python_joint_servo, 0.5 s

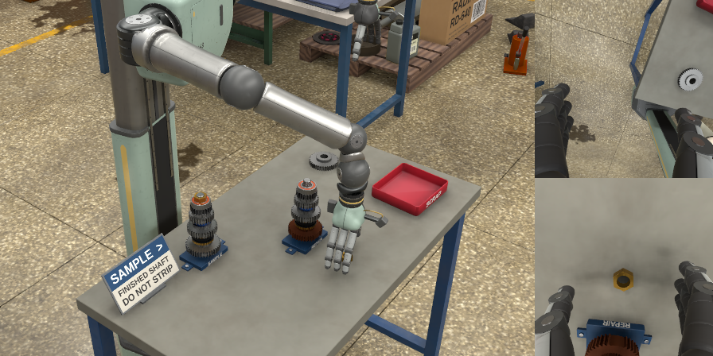R joints 91 21 -127 58 -58 20 -138, 654 -253 858, 0 1 -100, 0 -100 -1, 126, tips 0 -74 145, 23 75 146, 0 72 147, -23 75 147. L joints 141 64 -135 113 -85 20 -139, 453 402 1105, 0 0 -100, 0 -100 0, 126, tips 0 76 145, 23 -74 147, 0 -74 147, -23 -74 147. Torso joints 791. Base. Camera 1087 -1655 2048, -35 75 -56, 91 43 0
right.servo_j([1.596, 0.373, -2.222, 1.019, -1.006, 0.350, -2.403])
right.gripper.move(0.126)
right.move_thumb(0.000, -0.074, 0.145)
right.move_index(0.023, 0.075, 0.146)
right.move_middle(0.000, 0.072, 0.147)
right.move_ring(-0.023, 0.075, 0.147)
left.servo_j([2.468, 1.111, -2.361, 1.968, -1.477, 0.345, -2.419])
left.gripper.move(0.126)
left.move_thumb(0.000, 0.076, 0.145)
left.move_index(0.023, -0.074, 0.147)
left.move_middle(0.000, -0.074, 0.147)
left.move_ring(-0.023, -0.074, 0.147)
torso.move(0.791)
base.move(0.000, 0.000, 0.000)

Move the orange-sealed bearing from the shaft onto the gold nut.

right.servo_j([1.663, 0.467, -2.160, 1.227, -1.066, 0.262, -2.255])
right.gripper.move(0.105)
right.move_thumb(0.000, -0.062, 0.145)
right.move_index(0.023, 0.060, 0.147)
right.move_middle(0.000, 0.058, 0.147)
right.move_ring(-0.023, 0.060, 0.147)
left.servo_j([2.469, 1.113, -2.361, 1.970, -1.478, 0.344, -2.418])
